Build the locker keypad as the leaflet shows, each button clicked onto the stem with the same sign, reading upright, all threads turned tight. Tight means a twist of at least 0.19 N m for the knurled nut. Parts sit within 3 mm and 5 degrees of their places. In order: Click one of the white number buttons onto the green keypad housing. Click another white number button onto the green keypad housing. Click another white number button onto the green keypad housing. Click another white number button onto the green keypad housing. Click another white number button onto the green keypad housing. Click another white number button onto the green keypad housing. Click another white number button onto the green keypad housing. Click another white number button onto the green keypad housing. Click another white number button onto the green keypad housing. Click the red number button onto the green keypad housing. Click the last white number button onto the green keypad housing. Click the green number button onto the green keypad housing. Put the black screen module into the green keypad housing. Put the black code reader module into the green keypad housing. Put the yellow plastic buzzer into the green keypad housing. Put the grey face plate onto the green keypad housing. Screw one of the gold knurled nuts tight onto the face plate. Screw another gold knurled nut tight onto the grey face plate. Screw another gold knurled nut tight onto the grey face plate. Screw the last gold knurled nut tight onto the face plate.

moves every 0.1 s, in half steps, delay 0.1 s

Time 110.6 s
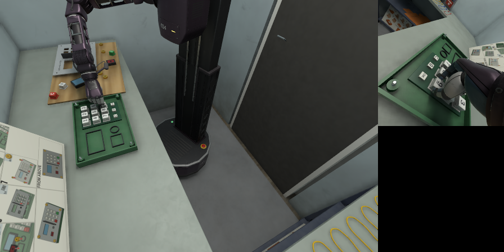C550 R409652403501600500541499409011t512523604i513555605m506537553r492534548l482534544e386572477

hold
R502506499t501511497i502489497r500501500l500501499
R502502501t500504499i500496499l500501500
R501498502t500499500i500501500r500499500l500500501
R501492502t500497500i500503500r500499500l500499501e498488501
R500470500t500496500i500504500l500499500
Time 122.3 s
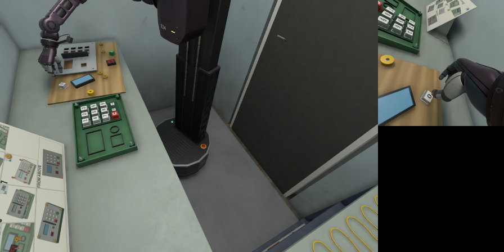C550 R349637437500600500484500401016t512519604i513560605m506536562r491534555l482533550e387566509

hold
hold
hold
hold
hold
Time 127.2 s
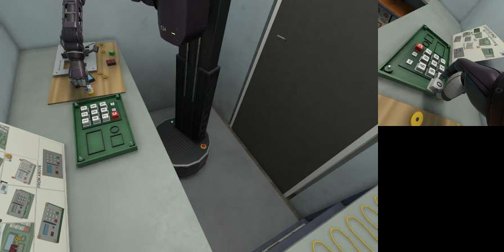C550 R396637412500600501520501402011t512522604i513554605m506537553r492534548l482534544e384561494

R622506437499472498500
R616516441499474498500
R591532454500480500500
R549550476
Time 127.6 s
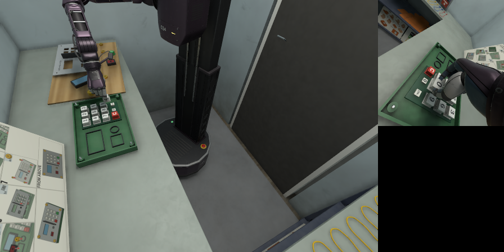C550 R421640399500600501539501408011t512522604i513554605m506537553r492535547l482535543e386565473

R517552493
R502540501
R501520502
hold
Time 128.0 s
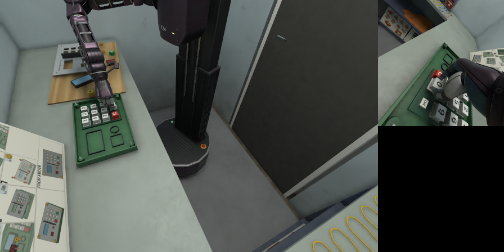C550 R422648398500600501540501408011t512522604i513554605m506537553r492535547l482535543e387571470

hold
hold
R502498499500498500500
hold
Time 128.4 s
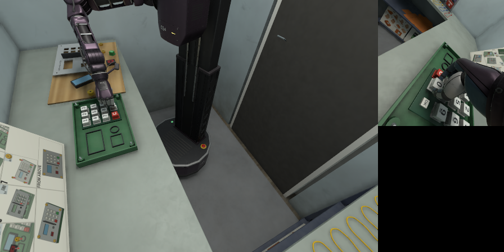C550 R422648398500600501540501408011t512522604i513554605m506537553r492535547l482535543e387571470

hold
hold
R502502499499502498500t503514496i502487496r499501500
R503504497499502496500
R503508497
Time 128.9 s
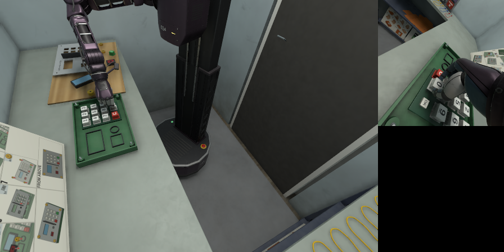C550 R422648398501600500540500408011t513522604i513554605m506537553r491536547l482535543e387571470

R502510499
R502512501
R502512501
R504514499
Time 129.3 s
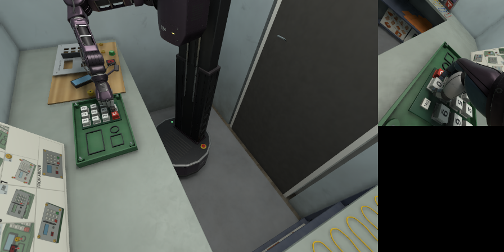C550 R422650398502600500540499408011t514522604i513554605m506537553r491536547l482535543e387573470

R502514499t500514496
R502512499
R502512501
hold
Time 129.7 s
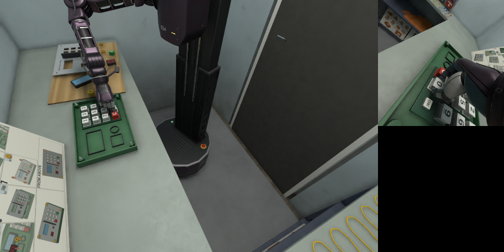C550 R422652398502600500540499408011t513522604i513554605m506537553r491536547l482535543e388574470

hold
R502506499500500500500t501510498i501491498
R502502499t500503499i500497499
R502500499t500499500i500501500
R502494499t500498500i500502500
R502472501e497478503
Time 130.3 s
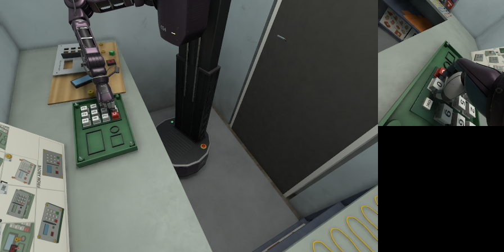C550 R422652397502600500540499408014t513520604i513556605m506537553r491536547l482535543e387574470

R499448504e493460510
R481428520499504502500e486442533
R461426540499506502500i500502500m500499504r500500501l500500502e482442563
R439448563501508502500i500503500m500500505r500498505l500499503
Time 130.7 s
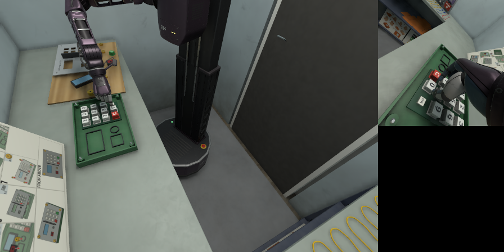C550 R418640401501600499538499407015t513519604i513557605m506537554r491536547l482535543e385564476

R424476579502508499500m500500506r500499504l501498505
R417496583502510499500m500500505l500499503
R415500584500512500500t500499501m500500504r501499503l500500503e503500607
R415500584501512502500e510512603
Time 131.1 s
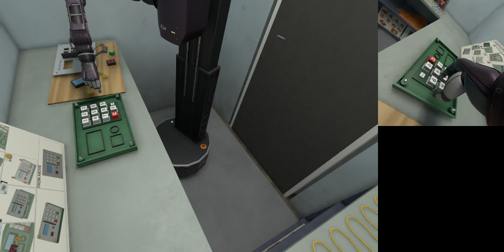C550 R403637416501600499531499405016t513519604i513559605m506537561r491534552l481533548e384561495

R417500583502510501500r500499503l501499502
R416500586502510501500r500500502
R419500581501510502500m499500501l501500501
R431498567501508502500
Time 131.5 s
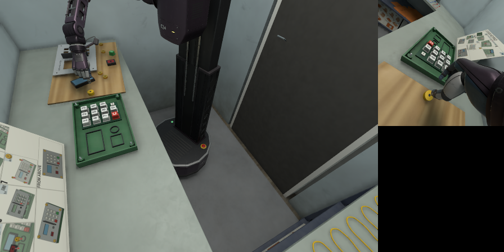C550 R386637433500600499524499403017t513518605i513559605m506537562r492533555l482532550e388563513

R453500546501506502500m500500501
R476500525
hold
hold
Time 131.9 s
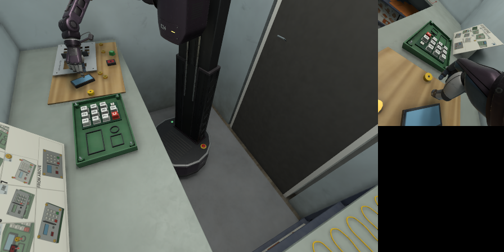C550 R380637440500600499522499402017t513518605i513559605m506537563r492534555l482533550e390564518

hold
B499499497
B497497486
B493495471
B490493456
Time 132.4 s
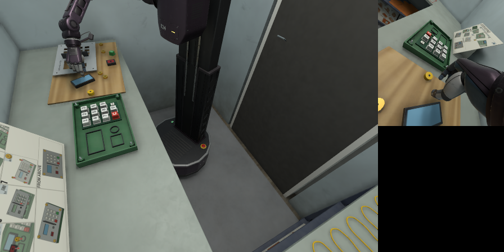C550 R379637443499600500519500402017t513518605i513559605m506537563r492534555l482533550e392564524

R503498503500500500500 B486491444
B484488433
B482487428
B482487424
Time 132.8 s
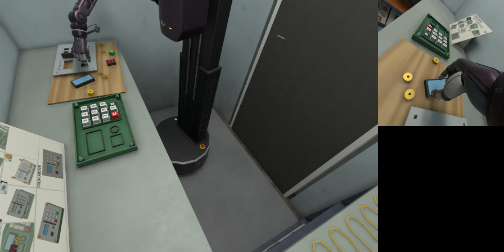C550 R376637472500600500503500400017t513518605i513559605m506537563r492534555l482533550e403564551

R504498499 B481488425
B482488427
B484489435
B487491444
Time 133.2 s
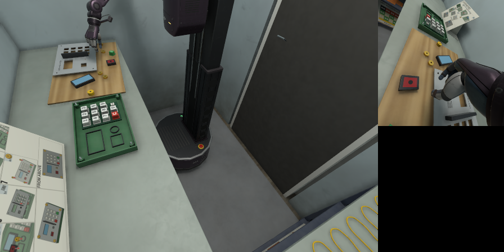C550 R381637508499600500482500402017t513518605i513559605m506537563r492534555l482533550e423564579

B490493458
B494495473
hold
hold
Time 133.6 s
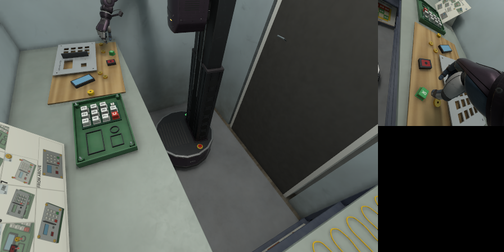C550 R386637525499600500471500404017t513518605i513559605m506537563r492534555l482533550e433564589

hold
hold
hold
hold
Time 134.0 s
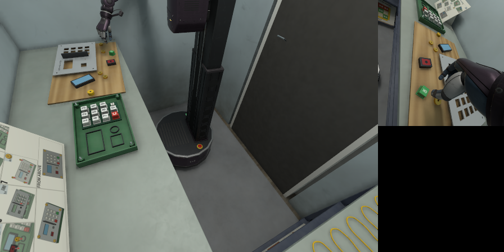C550 R385637525500600500471500404017t513518605i513559605m506537563r492534555l482533550e432564589

R502518499t500497500i500504501
R502538499
R500558500500498500500i500503500
R500566500
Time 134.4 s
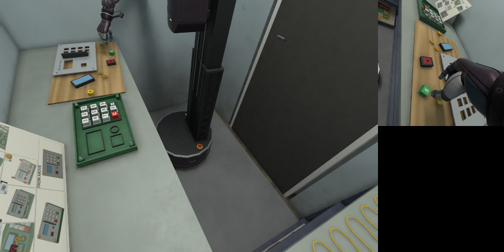C550 R385641525500600500471500404020t513517605i513562606m506537563r492534555l482533550e432565588

R500562500
R502550499
R502532499
R502518499
